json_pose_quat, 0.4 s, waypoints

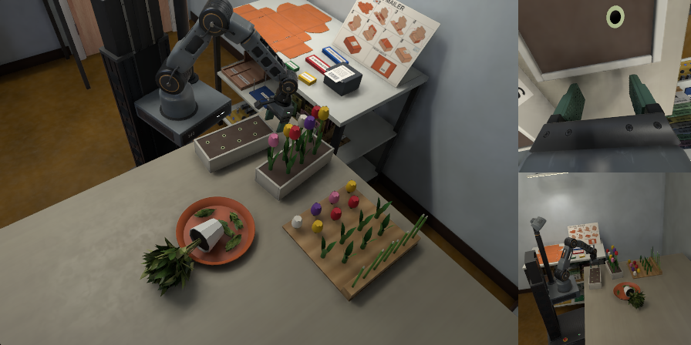R 428 183 48, -7 -20 -98, -96 29 1, 72. Base. Camera 1052 -730 1058, -38 51 -77, 76 65 5
{"arm": {"position": [0.428, 0.183, 0.048], "rotation": [0.086, 0.594, -0.798, 0.058], "gripper": 0.072}, "base": [0.000, 0.000, 0.000]}

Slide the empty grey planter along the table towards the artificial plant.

{"arm": {"position": [0.425, 0.171, 0.027], "rotation": [0.085, 0.594, -0.798, 0.059]}}
